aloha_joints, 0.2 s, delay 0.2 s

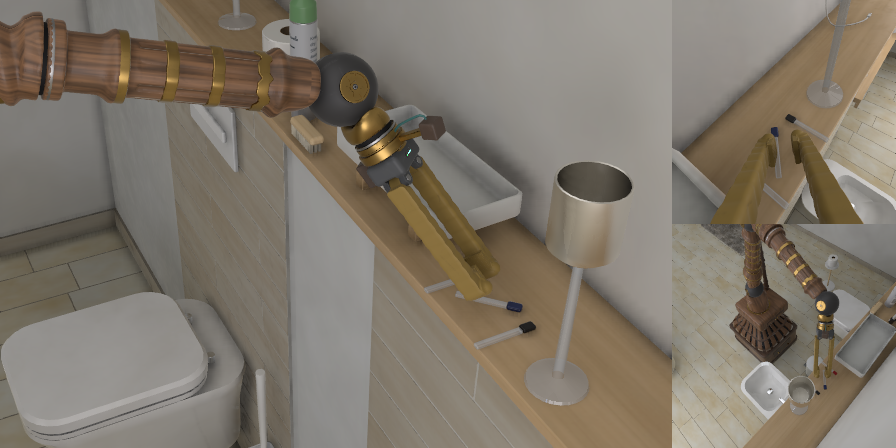R joints 11 13 91 -32 47 53, 891 -289 59, 43 -47 -77, -74 -67 0, 24. Camera 218 -1172 934, 37 72 -59, 89 -45 1
[0.186, 0.223, 1.596, -0.556, 0.820, 0.924, 0.17]

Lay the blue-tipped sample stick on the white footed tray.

[0.180, 0.256, 1.581, -0.568, 0.798, 0.942, 0.17]
